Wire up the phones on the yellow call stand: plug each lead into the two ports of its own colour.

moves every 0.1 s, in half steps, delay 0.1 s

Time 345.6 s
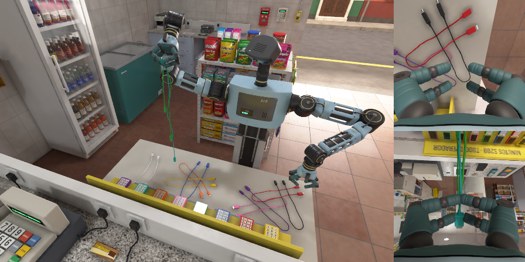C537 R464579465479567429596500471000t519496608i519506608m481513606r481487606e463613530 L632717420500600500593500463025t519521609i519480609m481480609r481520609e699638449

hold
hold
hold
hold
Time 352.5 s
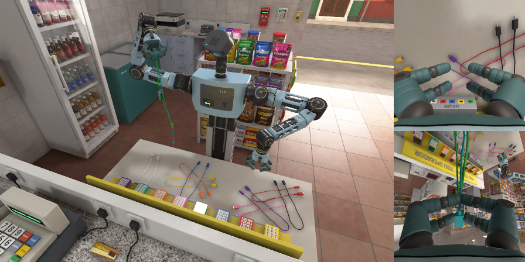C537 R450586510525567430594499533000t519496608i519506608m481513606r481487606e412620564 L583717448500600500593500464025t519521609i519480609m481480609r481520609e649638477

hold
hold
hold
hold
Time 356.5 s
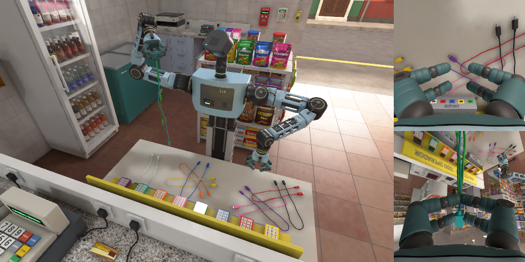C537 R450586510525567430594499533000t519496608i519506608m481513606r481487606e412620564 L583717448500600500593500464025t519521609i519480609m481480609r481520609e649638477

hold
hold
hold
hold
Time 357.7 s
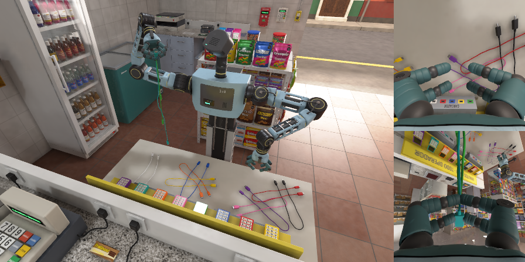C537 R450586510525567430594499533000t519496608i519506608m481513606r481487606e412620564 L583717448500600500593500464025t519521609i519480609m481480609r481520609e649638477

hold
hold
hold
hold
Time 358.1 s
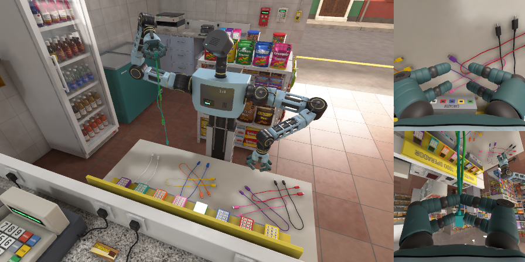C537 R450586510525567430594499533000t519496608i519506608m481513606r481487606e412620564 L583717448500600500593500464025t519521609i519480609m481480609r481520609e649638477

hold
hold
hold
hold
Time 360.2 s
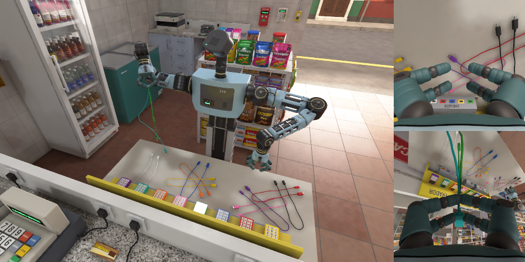C537 R430636522513585450597499524000t519496608i519506608m481513606r481487606e433646601 L583717448500600500593500464025t519521609i519480609m481480609r481520609e649638477

R415608538528520507500e558488549
R417612525528522507500
R419614511528524507500
R424616494527528505500
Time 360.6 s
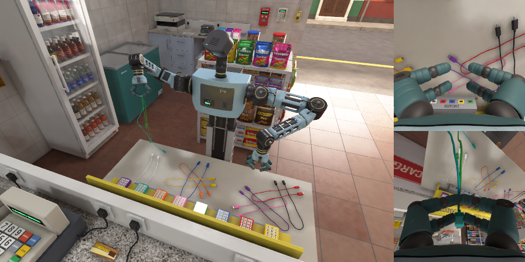C537 R416654528506592462599499513000t519496608i519506608m481513606r481487606e440644607 L583717448500600500593500464025t519521609i519480609m481480609r481520609e649638477

R429618478527530505500
R434618463527530503500e454470470
R440618452525530504500e438474452
R447618443523528502500e430480440
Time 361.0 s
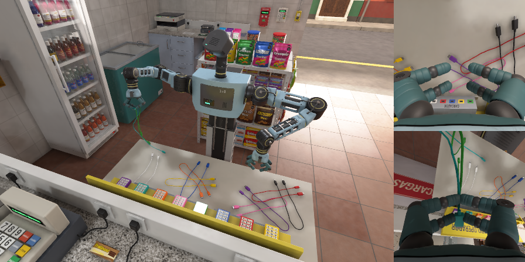C537 R405674525501597476600499497000t519496608i519506608m481513606r481487606e434639604 L583717448500600500593500464025t519521609i519480609m481480609r481520609e649638477

R454618435518526501500
R461618430514522501500
R466618427513520502500
R472620424513518502500
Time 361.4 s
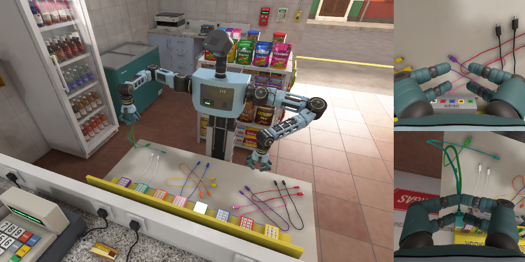C537 R397691516499599486599499485000t519496608i519506608m481513606r481487606e426637595 L583717448500600500593500464025t519521609i519480609m481480609r481520609e649638477

R474618421510518500500
R475618419510518500500
R477618419508518501500
R477620419508516501500
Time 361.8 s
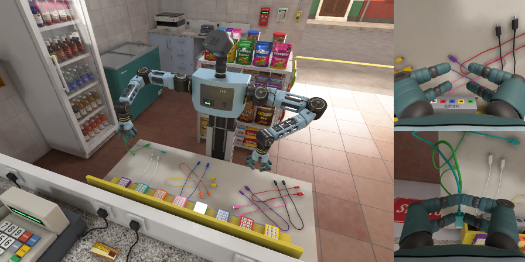C537 R392713503499600494597499474000t519496608i519506608m481513606r481487606e413637574 L583717448500600500593500464025t519521609i519480609m481480609r481520609e649638477

R477620419506514499500
R477620419506512499500
R479620420504512499500e495544359
R480618422502508502500
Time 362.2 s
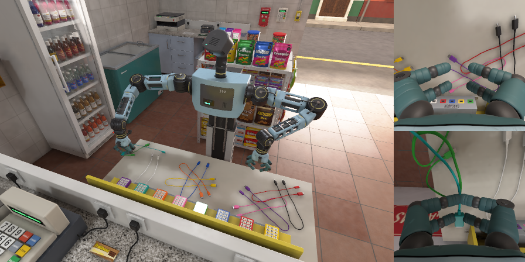C537 R388733490501600499594499467000t519496608i519506608m481513606r481487606e409642552 L583717448500600500593500464025t519521609i519480609m481480609r481520609e649638477

R481612428
R485592442
R492570455498502502500
R497542472
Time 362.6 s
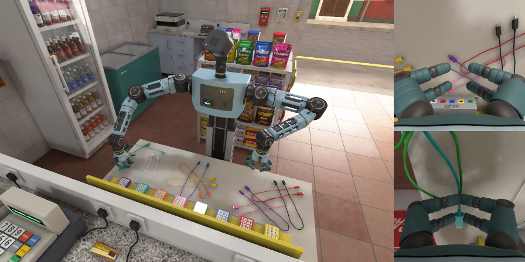C537 R385750480501600501593500464000t519496608i519506608m481513606r481487606e412652535 L583717448500600500593500464025t519521609i519480609m481480609r481520609e649637477

R499522484
R501510492
hold
hold
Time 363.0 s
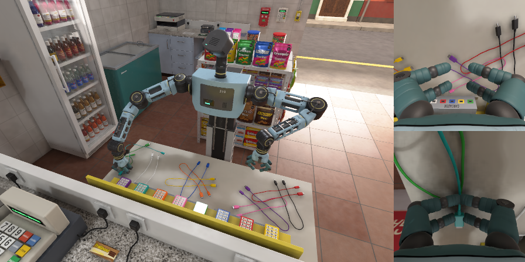C537 R384754477500600501593500464000t519496608i519506608m481513606r481487606e414654531 L583717448500600500593500464025t519521609i519480609m481480609r481520609e649637477

R502498500
hold
hold
hold
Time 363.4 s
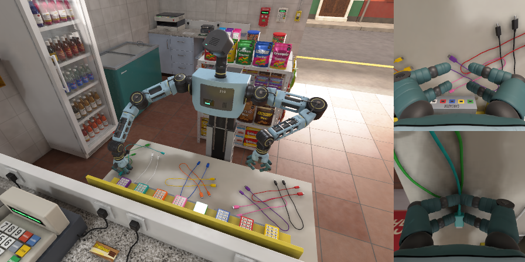C537 R384755477500600500593500464000t519496608i519506608m481513606r481487606e414654531 L583717448500600500593500464025t519521609i519480609m481480609r481520609e649637477

hold
hold
hold
R502500502
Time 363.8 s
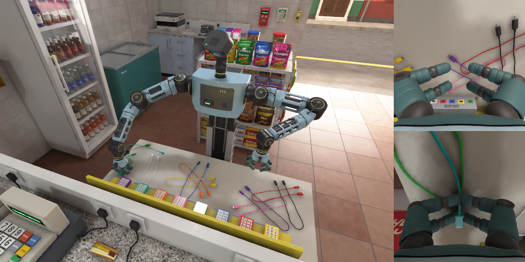C537 R384754477500600500593500464000t519496608i519506608m481513606r481487606e414654531 L583717448500600500593500464025t519521609i519480609m481480609r481520609e649637477

R500500502t500510490i500483483m500483486r500518486
R498496502t500499497i500495494m500492496r500508496
R494492501t500490501i500507500m500501502r500500502
R490484502t500489501i500510501m500503502r500498502
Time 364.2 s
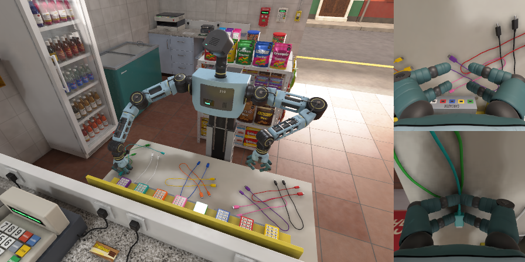C537 R384754477500600500593500464000t519494607i519506608m481513607r481486607e414654531 L583717448500600500593500464025t519521609i519480609m481480609r481520609e649637477

R488476502t500489503i500511502
R488470502t500495502m500501501r500499501
R492466501t500499501i500503501
R496468501t500501500i500499500
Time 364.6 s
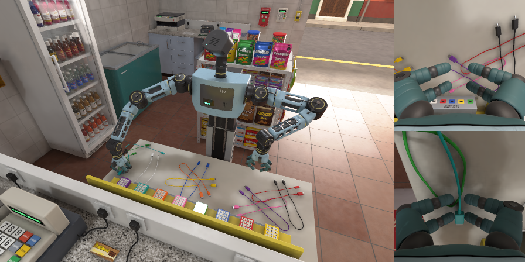C537 R382751477500600500593500464017t519483609i519516609m481516609r481484609e413653533 L583717448500600500593500464025t519521609i519480609m481480609r481520609e649637477

R498470502i500499500
R500478500
Rm500499499r500501499
hold
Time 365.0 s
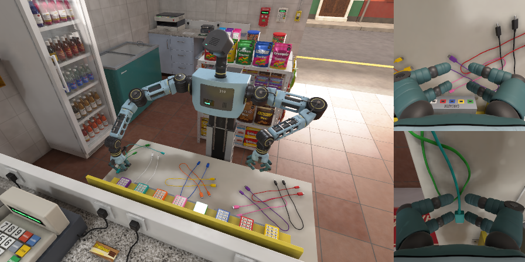C537 R381747477500600500593500464015t519484609i519516609m481516610r481484610e412651534 L583717448500600500593500464025t519521609i519480609m481480609r481520609e649637477

hold
hold
hold
Rt500505500i500495500
R500498502498500500500
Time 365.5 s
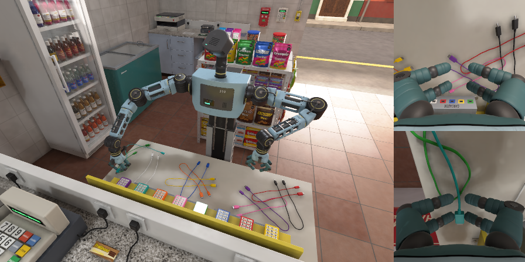C537 R381746477500600500593500464013t519485609i519515609m481516609r481484609e412651534 L583717448500600500593500464025t519521609i519480609m481480609r481520609e649637477

Rt500505500i500495500
Rt500505500i500495500
R502498502t500505500i500495500
Rt500505500i500495500
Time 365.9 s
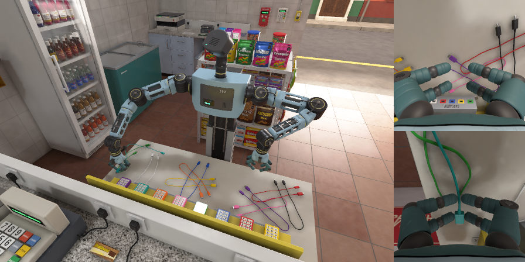C537 R381746477500600499593500464001t519492609i519509609m481516609r481484609e412650535 L583717448500600500593500464025t519521609i519480609m481480609r481520609e649637477

Rt500505500i500495500
Rt500506499i500494499
Rt500505496i500492494m500492496r500508496
Rt500512488i500482483m500482487r500518487
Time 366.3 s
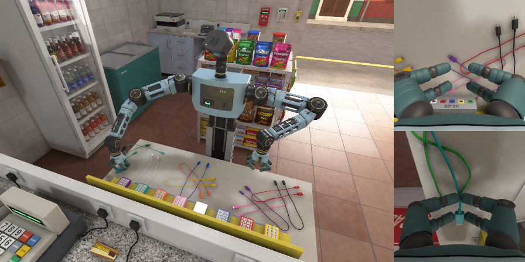C537 R381746477500600499593500464000t519494611i519509611m481515609r481485609e412650535 L583717448500600500593500464025t519521609i519480609m481480609r481520609e649637477

Rt500517481i500475471m500476476r500524477
Rt500517481i500475471m500476475r500524476
Rt500515484i500478474
Ri500478475m500477476
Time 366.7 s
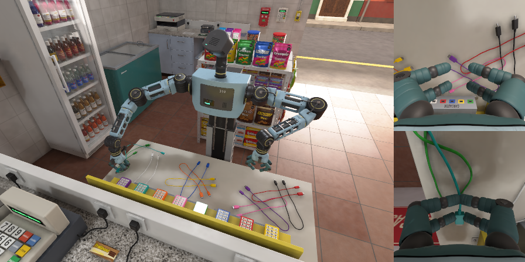C537 R381746477500600499593500464000t519496607i519505608m481513608r481487608e412650535 L583717448500600500593500464025t519521609i519480609m481480609r481520609e649637477

R504500501t500515486i500479476
R517502495
R535506490502498500500
R555510480e503496485
R567516476
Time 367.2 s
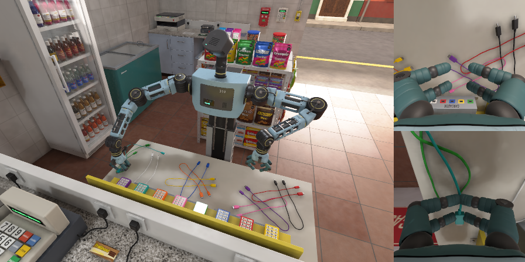C537 R384747476500600500593500464000t519496607i519505608m481513608r481487608e412650534 L583717448500600500593500464025t519521609i519480609m481480609r481520609e649637477

R565526476
R556538482
R537540489
R519536494
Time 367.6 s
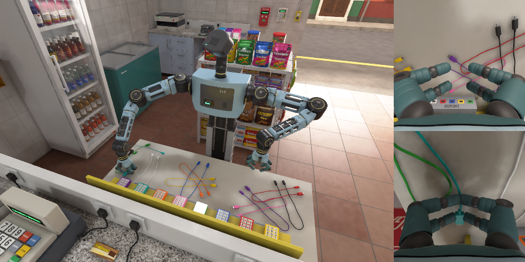C537 R394752472500600501593500464000t519496607i519505608m481513608r481487608e414652530 L583717448500600500593500464025t519521609i519480609m481480609r481520609e649637477

R508524499
hold
hold
R500504502500500500500
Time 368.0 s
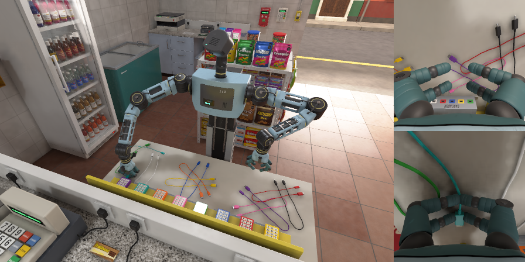C537 R396755471500600500593500464000t519496607i519505608m481513608r481487608e415654529 L583717448500600500593500464025t519521609i519480609m481480609r481520609e649637477

hold
Rm500477477
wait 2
R503474506
R506442511500500500500
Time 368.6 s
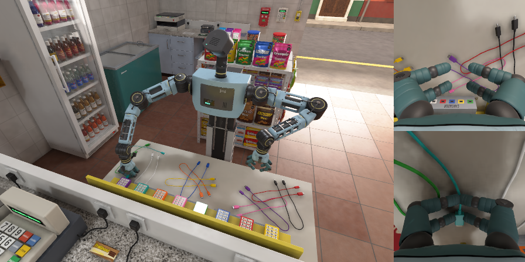C537 R396755471500600500593500464000t519496607i519505608m481513608r481487608e414653530 L583717448500600500593500464025t519521609i519480609m481480609r481520609e649638477

R514400522498498500500
R523374537e470430583
R531358547496494501500
R536352554494494501500
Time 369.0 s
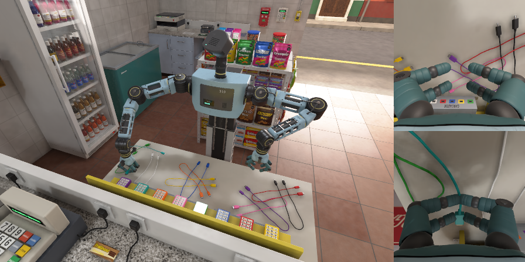C537 R398740475499600499594500465000t519496607i519505608m481513608r481487608e410643542 L583717448500600500593500464025t519521609i519480609m481480609r481520609e649637477

R539352558492492501500
R541354560492490503500
R541354560491488504500
R543354557490488502500
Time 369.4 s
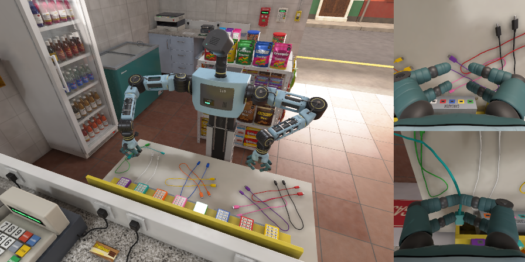C537 R404716483497600494595501470000t519496607i519505608m481513608r481487608e410637562 L583717448500600500593500464025t519521609i519480609m481480609r481520609e649637477

R542352553490488502500e527496595
R543352549488488502500e529502580
R544352543486486502500e526508566
R543350535484486503500e522506553
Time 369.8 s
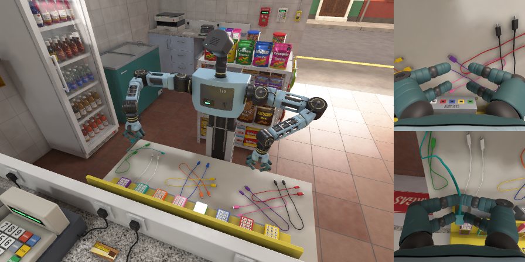C537 R411693492496599486597501476000t519496607i519505608m481513608r481487608e414637577 L583717448500600500593500464025t519521609i519480609m481480609r481520609e649638477

R543348527480484504500e519510535
R542348519476484502500
R545348510472484503500
R543348504468484504500
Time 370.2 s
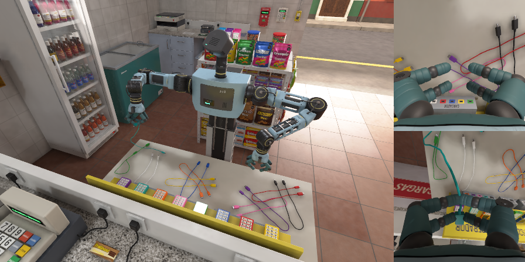C537 R418668495495597474599501484000t519496607i519505608m481513608r481487608e417638582 L583717448500600500593500464025t519521609i519480609m481480609r481520609e649638477

R547350500466482502500
R547354500466482502500
R542376498470484501500
R535402500476486500500
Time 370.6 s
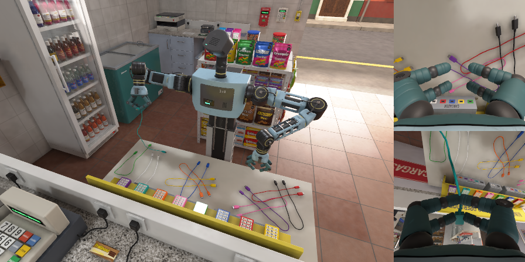C537 R425644495496590457600501493000t519496607i519505608m481513608r481487608e416637581 L583717448500600500593500464025t519521609i519480609m481480609r481520609e649638477

R522436498
R512464500492494499500
R506484501
hold
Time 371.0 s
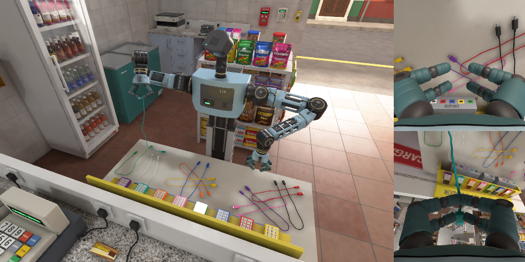C537 R428634494498586449600501498000t519496607i519505608m481513608r481487608e415635579 L583717448500600500593500464025t519521609i519480609m481480609r481520609e649638477

hold
hold
hold
R500498502
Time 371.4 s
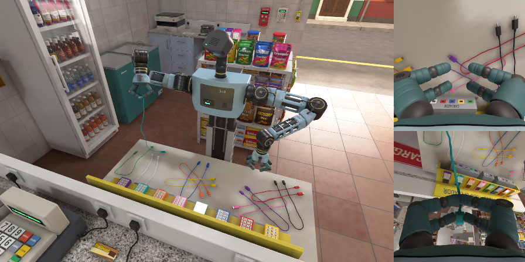C537 R428633494499586449600500498000t519496607i519505608m481513608r481487608e415635579 L583717448500600500593500464025t519521609i519480609m481480609r481520609e649638477

hold
hold
hold
hold
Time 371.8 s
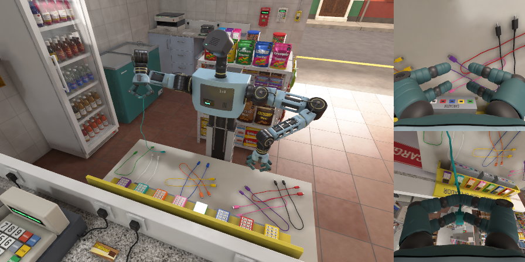C537 R428633494499586449600500498000t519496607i519505608m481513608r481487608e415635579 L583717448500600500593500464025t519521609i519480609m481480609r481520609e649638477

hold
hold
hold
hold
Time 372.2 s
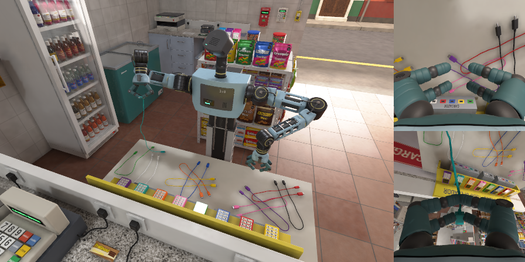C537 R428633494499586449600500498000t519496607i519505608m481513608r481487608e415635579 L583717448500600500593500464025t519521609i519480609m481480609r481520609e649638477

hold
hold
hold
hold
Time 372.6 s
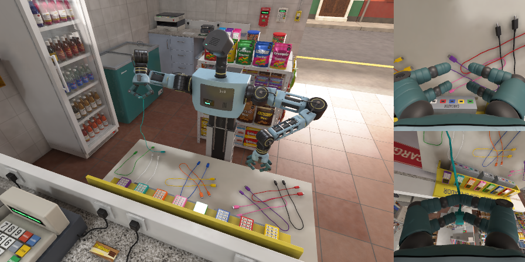C537 R428633494499586449600500498000t519496607i519505608m481513608r481487608e415635579 L583717448500600500593500464025t519521609i519480609m481480609r481520609e649638477

hold
hold
Re504492513
Re508486519
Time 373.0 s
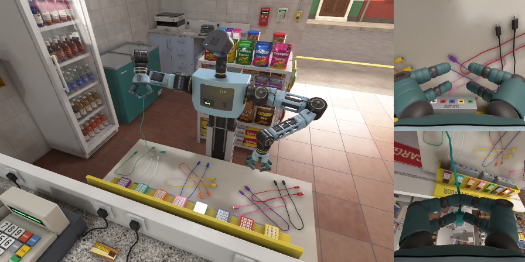C537 R428633494499586449600500498000t519496607i519505608m481513608r481487608e415635579 L583717448500600500593500464025t519521609i519480609m481480609r481520609e649638477

Re508486519
Re509486517
R502498502498500500500e521460539 Le502500500
Re529448546
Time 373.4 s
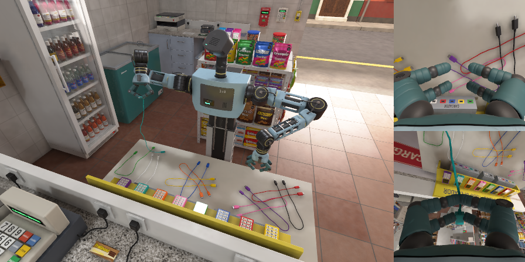C537 R428633494499586449600500498000t519496607i519505608m481513608r481487608e415634580 L583717448500600500593500464025t519521609i519480609m481480609r481520609e649638477

R503498504e531448545
Re531448539
Re538442542
R497496505e542440541
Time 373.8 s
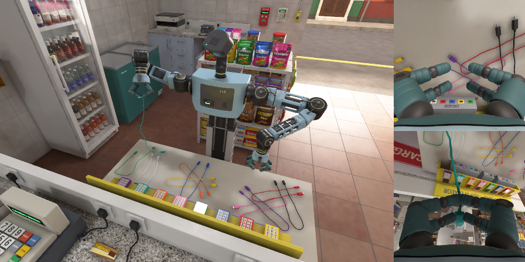C537 R428633494498586448600501498000t519496607i519505608m481513608r481487608e421624588 L583717448500600500593500464025t519521609i519480609m481480609r481520609e649638477

R486482515496496499500e540458540
R470464528492492499500
R455442543487490498500
R446428550486488499500
